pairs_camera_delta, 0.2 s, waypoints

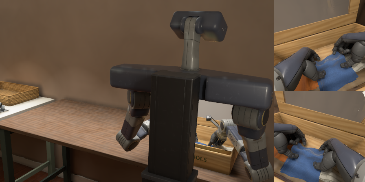R 404 307 1588, -43 80 41, 46 -20 87, 28, tips 15 17 125, 15 76 125, 7 43 74, -10 40 66, -21 39 60. L 333 296 1623, 37 93 2, -46 20 -87, 27, tips 16 -18 124, 15 -77 125, 7 -44 75, -10 -40 66, -22 -39 60. Base. Camera 1538, 2 -97 -25

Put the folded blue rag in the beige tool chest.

R: position x=+0 y=+0 z=+0 rotation rx=-0.4 ry=+0.0 rz=+0.0 grip=-1 thumb thumb_x=+0 thumb_y=+0 thumb_z=+0 index index_x=+0 index_y=+0 index_z=+0 middle middle_x=+0 middle_y=+0 middle_z=+0 ring ring_x=+0 ring_y=+0 ring_z=+0 little little_x=+0 little_y=+0 little_z=+1 | L: position x=+0 y=+0 z=-1 rotation rx=-0.5 ry=+0.0 rz=+0.0 grip=+1 thumb thumb_x=+0 thumb_y=+0 thumb_z=+0 index index_x=+0 index_y=+0 index_z=+0 middle middle_x=+0 middle_y=+0 middle_z=+0 ring ring_x=+0 ring_y=+0 ring_z=+0 little little_x=+0 little_y=+0 little_z=+0 | base forward=+0 left=+0 turn_left=+0.0
